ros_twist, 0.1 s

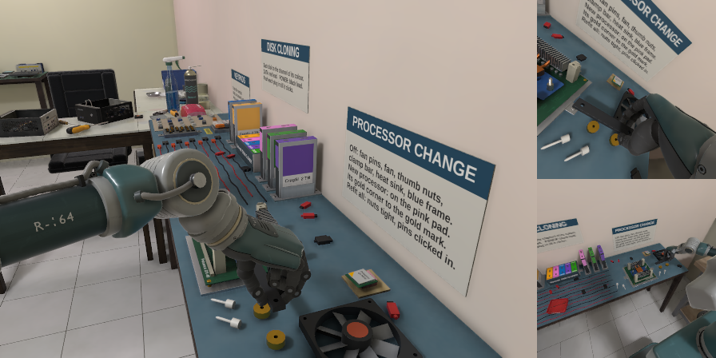R 534 -369 77, 6 2 -100, 100 -5 5, 14, tips 15 32 124, 24 60 126, 7 61 125, -10 43 56, -22 42 51. Base. Camera 371 -773 429, 34 86 -38, 93 -37 -1

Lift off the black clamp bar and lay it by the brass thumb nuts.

twist: {linear: {x: -0.017, y: -0.096, z: -0.105}, angular: {x: 0.00, y: 0.00, z: 0.00}}
gripper: {position: 0.000}
thumb: {thumb_x: 0.000, thumb_y: 0.000, thumb_z: 0.000}
index: {index_x: 0.000, index_y: 0.000, index_z: 0.000}
middle: {middle_x: 0.000, middle_y: 0.000, middle_z: 0.000}
ring: {ring_x: 0.000, ring_y: 0.000, ring_z: 0.000}
little: {little_x: 0.000, little_y: 0.000, little_z: 0.000}
cmd_vel: {linear: {x: 0.000, y: 0.000}, angular: {z: 0.00}}
